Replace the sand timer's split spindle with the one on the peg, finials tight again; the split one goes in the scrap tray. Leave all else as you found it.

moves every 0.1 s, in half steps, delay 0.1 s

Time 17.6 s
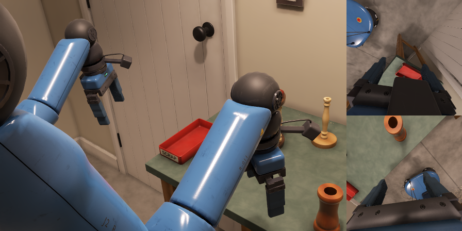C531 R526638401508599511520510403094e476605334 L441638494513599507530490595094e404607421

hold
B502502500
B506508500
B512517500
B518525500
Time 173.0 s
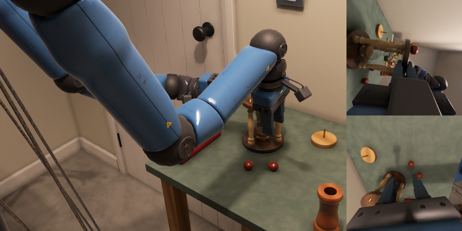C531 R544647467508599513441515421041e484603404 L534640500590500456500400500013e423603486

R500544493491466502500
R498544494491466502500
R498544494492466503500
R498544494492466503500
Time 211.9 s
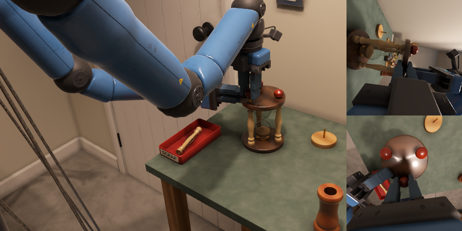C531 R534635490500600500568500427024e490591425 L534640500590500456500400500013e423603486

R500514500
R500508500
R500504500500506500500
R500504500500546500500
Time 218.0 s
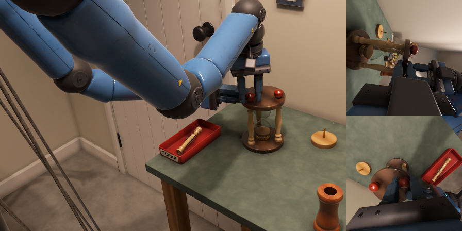C531 R534637490500600500401500483031e489591425 L534640500590500456500400500013e423603486

R500500500500394500500
R500500500500392500500
R499500498500392500500
R499498498500392500500
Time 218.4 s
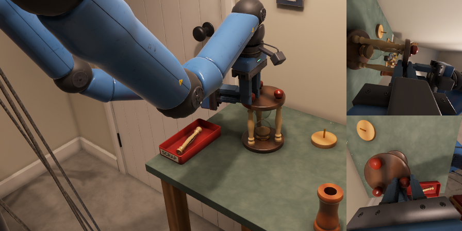C531 R534638490500600500446500416031e490591425 L533640500590500456500400500013e423603486

R500498500500392500500
R500500500500392500500
R500500500502392499500
R499500498502392499500
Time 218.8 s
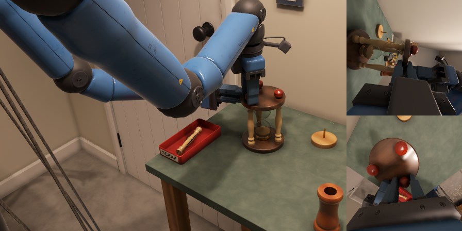C531 R534637490500600500526500403031e490591425 L534640500590500456500400500013e423603486

R499500498500418500500
R500498500500462500500
R500498500500490500500
hold
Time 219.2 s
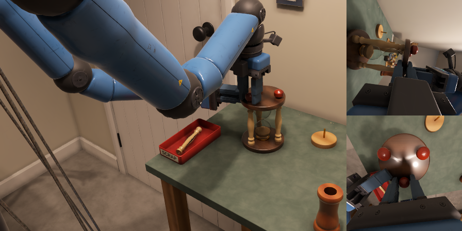C531 R534637490500600500568500427031e489591425 L534640500590500456500400500013e423603486

R500500500500500500469
hold
hold
hold
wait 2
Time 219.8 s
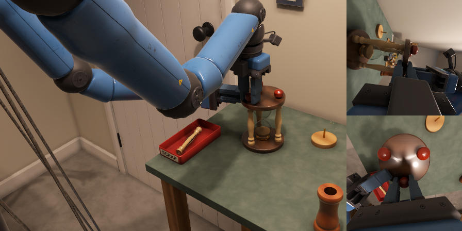C531 R534638490500600500568500427023e489591425 L533640500590500456500400500013e423603486

R500498500500526500500
R500498500500570500500
R500500500500598500500
R499500498500606500500
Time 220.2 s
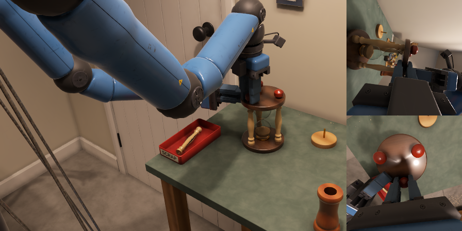C531 R534637490500600500548500412022e489591425 L534640500590500456500400500013e423603486

R500500500500608500500
R500498500500608500500
R500500500500608500500
R500500500500608500500
